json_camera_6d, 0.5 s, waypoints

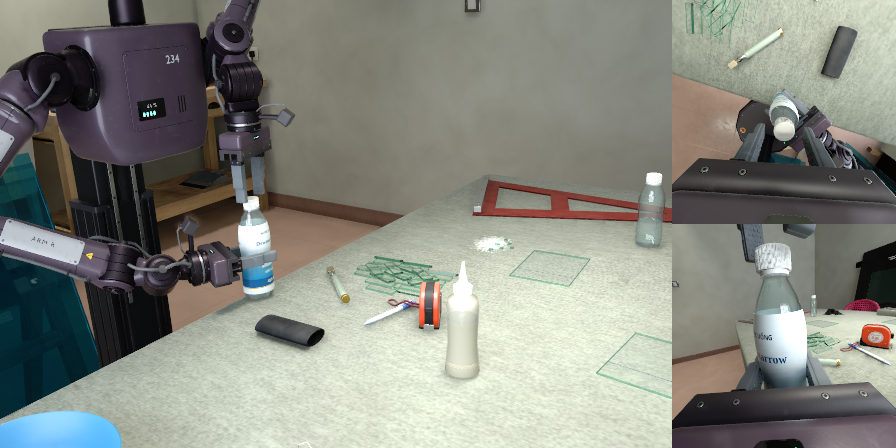R -141 56 1319, 89 -19 42, 46 26 -85, 48. L -164 -61 1271, 5 95 31, -41 30 -86, 52. Camera 552, -5 -95 -32
{"right": {"position": [-0.141, 0.056, 1.319], "rotation": [-0.055, -0.947, -0.316, 0.457, 0.257, -0.851], "gripper": 0.048}, "left": {"position": [-0.164, -0.061, 1.271], "rotation": [0.912, 0.082, -0.402, -0.407, 0.304, -0.861], "gripper": 0.052}}

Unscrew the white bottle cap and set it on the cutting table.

{"right": {"position": [-0.141, 0.056, 1.319], "rotation": [-0.054, -0.949, -0.311, 0.457, 0.253, -0.853], "gripper": 0.044}, "left": {"position": [-0.163, -0.050, 1.275], "rotation": [0.912, 0.080, -0.403, -0.408, 0.301, -0.862], "gripper": 0.052}}
